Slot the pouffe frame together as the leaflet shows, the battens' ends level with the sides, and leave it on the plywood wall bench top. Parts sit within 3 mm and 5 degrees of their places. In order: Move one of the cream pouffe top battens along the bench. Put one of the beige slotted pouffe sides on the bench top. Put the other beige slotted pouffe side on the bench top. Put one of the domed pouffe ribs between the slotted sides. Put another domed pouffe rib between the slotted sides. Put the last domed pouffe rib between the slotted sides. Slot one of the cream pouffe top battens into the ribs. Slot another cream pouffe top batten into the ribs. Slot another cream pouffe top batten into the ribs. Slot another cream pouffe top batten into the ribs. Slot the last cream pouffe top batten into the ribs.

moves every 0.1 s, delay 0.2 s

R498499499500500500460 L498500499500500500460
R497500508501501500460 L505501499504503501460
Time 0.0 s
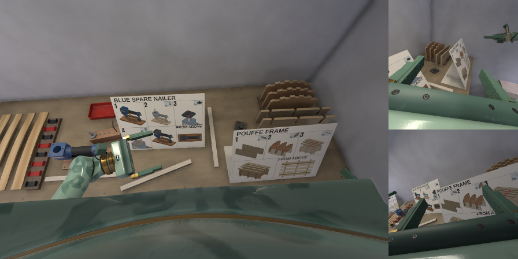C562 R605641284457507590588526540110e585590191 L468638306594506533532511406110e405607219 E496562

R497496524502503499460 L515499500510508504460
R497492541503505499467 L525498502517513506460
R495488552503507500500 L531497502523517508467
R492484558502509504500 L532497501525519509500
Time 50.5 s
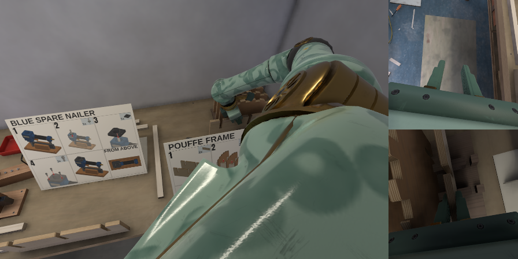C552 R548657385545589508518500402012e561558346 L368640191443582501501499600033e402557128 E446552

R497500499
Re497494503
hold
Re495493504
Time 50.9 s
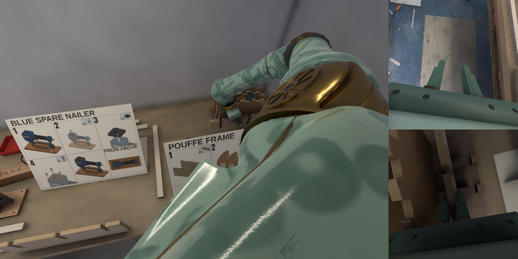C552 R548658385545589508518500402012e559555347 L368640191443582501501499600033e402557128 E446552

hold
R497499499e496493503
Re496495503
hold
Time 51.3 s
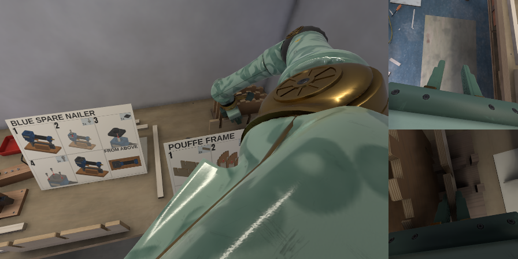C552 R548658384544589508518500402012e556553349 L368640191443582501501499600033e402557128 E446552

R498500499
hold
hold
R498487499
R498474499
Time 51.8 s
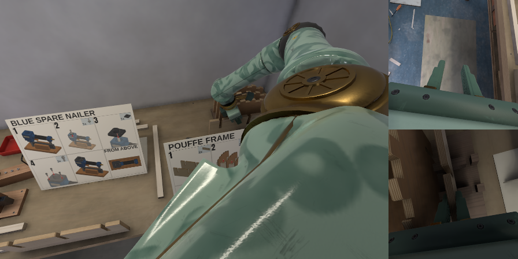C552 R548658385544589507517500401012e555552350 L368640192443582501501499600033e402557128 E446552

R498464499
R497459499501499499500
R495451498501495499500
R493443496499490499500
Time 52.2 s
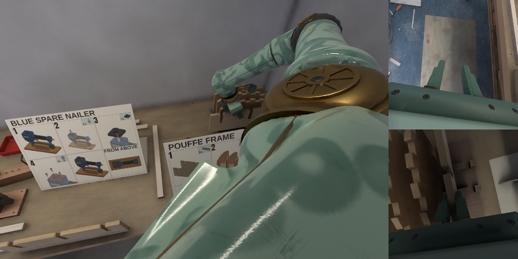C552 R548644385544589509518501402012e563545347 L368640191443582501501499600033e402557128 E446552

R489439495499484499500
R486439494499479499500
R483443493499476500500e529486478
R482448494499475500500e526490478
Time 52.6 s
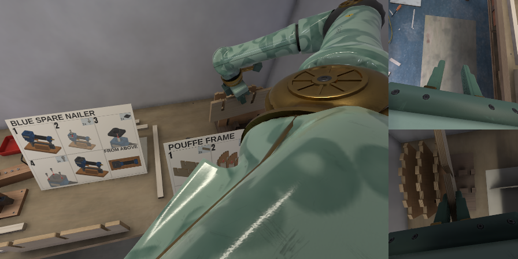C552 R545619384542589519539501408012e574537341 L368640191443582501501499600033e402557128 E446552

R481454494500474499500e523492479
R481458494500473499500e523493478
R479461494500473499500
R478464495500474500500
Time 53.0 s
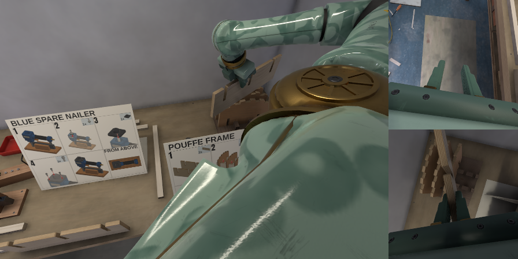C552 R539599381531589533571501430012e581534335 L368640191443582501501499600033e402557128 E446552

R478468495500474500500
R478470496500474499500
R477473496500474499500
R475477496500475500500e513505485
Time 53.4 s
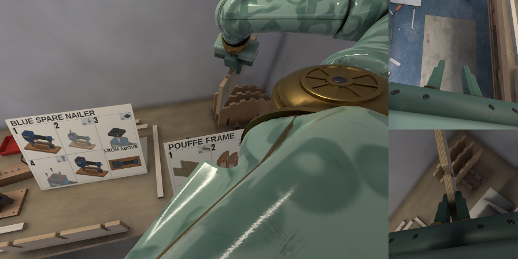C552 R531586380516589542593501463012e585533331 L368640191443582501501499600033e402557128 E446552

R473481496500475500500e512508487
R472485497500474500500
R470488496500473500500
R469491495501474499500
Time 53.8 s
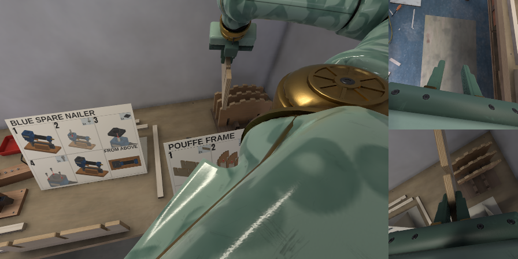C552 R522578378499590545600501501012e585534331 L368640191443582501501499600033e402557128 E446552

R467494493501474500500
R464497491501474500500
R462498489502474500500
R460499486502474501500
